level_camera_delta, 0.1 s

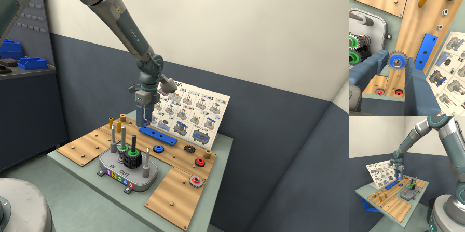R -65 356 630, 3 100 8, 44 -9 89, 44. Base. Camera 503, 7 45 89, 99 -16 0

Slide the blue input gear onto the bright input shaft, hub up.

R483457465499502501489
